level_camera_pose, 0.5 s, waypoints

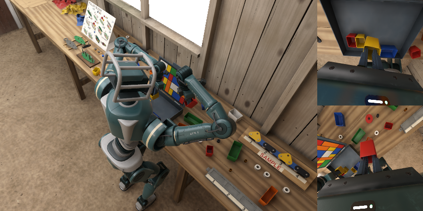R 167 923 798, 21 98 5, 24 -1 -97, 14. L -21 1125 1043, -16 98 -9, 52 1 -86, 14. Base. Camera 1274, 1 77 64, 100 -1 0
R542731449521598505524499403014 L495781511484598491552501414014 B500500500

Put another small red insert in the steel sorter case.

R542731449521598505524499403017 L508791486478596481566500425017
